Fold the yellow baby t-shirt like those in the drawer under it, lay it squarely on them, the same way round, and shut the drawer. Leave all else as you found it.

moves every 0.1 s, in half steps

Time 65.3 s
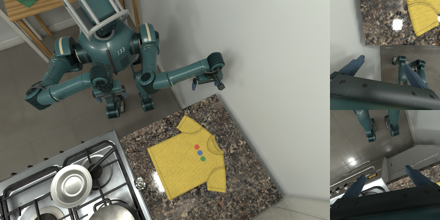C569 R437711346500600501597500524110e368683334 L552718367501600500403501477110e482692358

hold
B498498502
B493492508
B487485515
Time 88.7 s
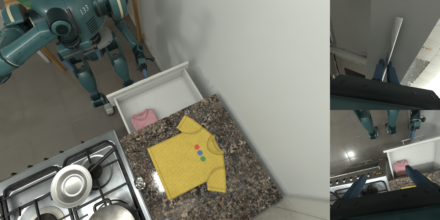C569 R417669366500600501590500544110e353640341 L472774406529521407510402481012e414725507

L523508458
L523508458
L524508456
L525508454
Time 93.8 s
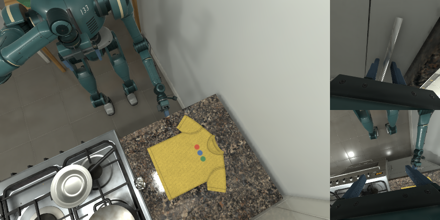C569 R417669366500600501590500544110e353640341 L508774335529520406509402482033e462741451

L492504531502498501504
L488498541
L485494543
L486490546
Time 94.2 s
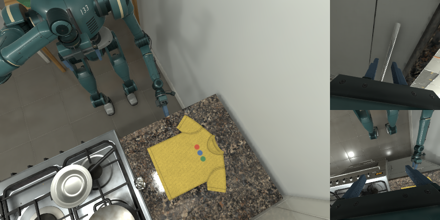C569 R417669366500600501590500544110e353640341 L505774343530521407510402481037e464742461

L485488548499502502504
L486488546
L486490542500500500500
L488492536
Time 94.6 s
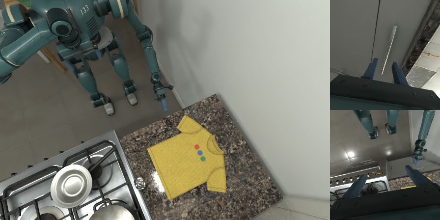C569 R417669366500600501590500544110e353640341 L502771353529521407510402481041e466740473

L493494527
L499496514
L499498504500500500504
hold
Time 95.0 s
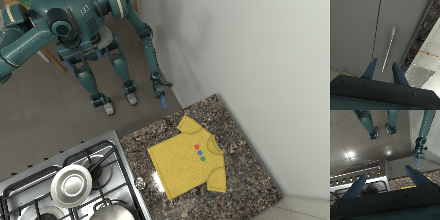C569 R417669366500600501590500544110e353640341 L501771356529521407510402481045e466739477

L501500498
L501500498500500500497
hold
hold
hold
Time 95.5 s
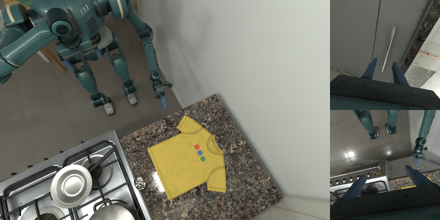C569 R417669366500600501590500544110e353640341 L501771355529521407510402481042e466739476

L498498499498502499500
L492488493496504500500
L481476482494508500500
L471460471489516500500
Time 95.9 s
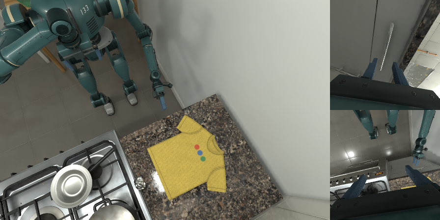C569 R417669366500600501590500544110e353640341 L500768354527519405509402483042e465740476

L458450466486522499500
L445440461486526499500e488508480
L435432459486530499500e488508476
L427430460488536497500e492506471
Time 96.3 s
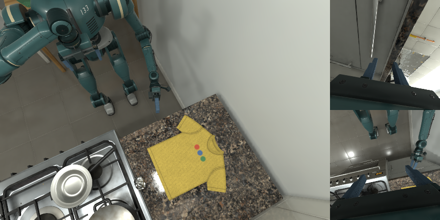C569 R417669366500600501590500544110e353640341 L489756345509509401506401492042e464741472

L420432464491540496500e491506468
L417438469498540495500e491506464
L418448474506538491500e490504461
L426458479514536491500e490504460
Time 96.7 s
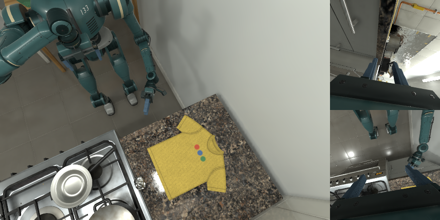C569 R417669366500600501590500544110e353640341 L472743338481507402500400493042e462742464

L439472486522530489500e489502457
L455486493531522487500e489502457
L475496499536512486500e489500457
L497502501542500487500e490498455
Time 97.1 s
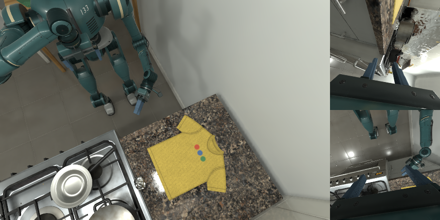C569 R417669366500600501590500544110e353640341 L462739336466529410490404473042e460743455

L519504507544490487500e490496455
L536502512546478488500e490496455
L550498520542468491500e489496457
L559494525539460494500e490494460
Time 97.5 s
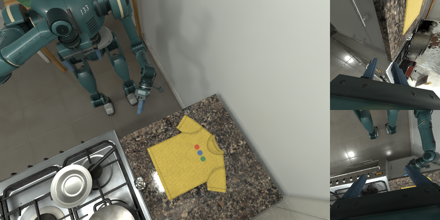C569 R417669366500600501590500544110e353640341 L468739339482558421489419443042e458742446

L561490531536454495500e490492461
L561486537531450497500e491492464
L557482540526450500500e491492468
L549482539521454502500e492492471
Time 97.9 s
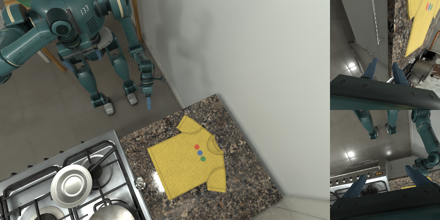C569 R417669366500600501590500544110e353640341 L481737347508575435511434426042e456740439

L541482538516458502500
L532484534513464501500
L524486527508472501500
L514492519506480502500
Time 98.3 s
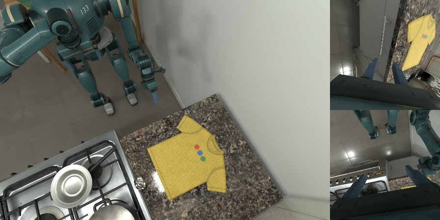C569 R417669366500600501590500544110e353640341 L488733354523581446532441426042e455739435

L507496509
L503498503502496501500
hold
hold
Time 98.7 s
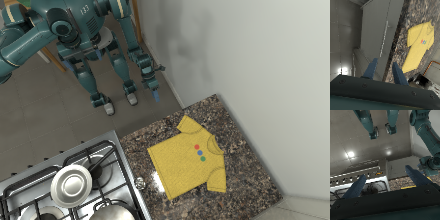C569 R417669366500600501590500544110e353640341 L489732355525582449537443427042e455739434

hold
R500494500e500494500 L500494500e497494501
R500478500e500478500 L500480500e497480501
R500462500e500464500 L500462500e500464500
R500454500e500456500 L500452500e501456498
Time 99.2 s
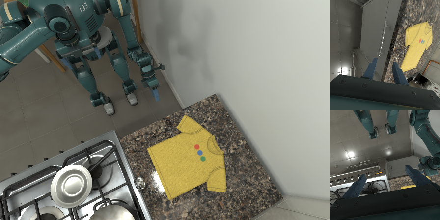C569 R417664366500600501590500544110e353636341 L489728355525582449537443427042e454735434

R500454500e500454500 L500454500e501456498
R500462500e500458500 L500462500e499460504
R500476500e501472498 L500476500e498472506
R500492500
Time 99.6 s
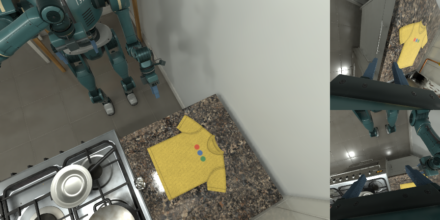C569 R417656366500600501590500544110e353628341 L489720355525582449537443427042e454726434

hold
hold
hold
hold
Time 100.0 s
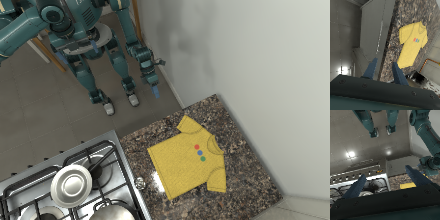C569 R417656366500600501590500544110e353628340 L489720355525582449537443426042e454726434

B503501500
B512505500
L501502498 B525510500
L503504497500500500500 B537515500
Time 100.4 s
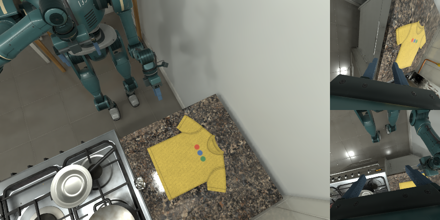C569 R422656362500600500590500544110e357628337 L494719351525582448536443427042e458726431

B547518500
B555521500
B559523500
B559524500
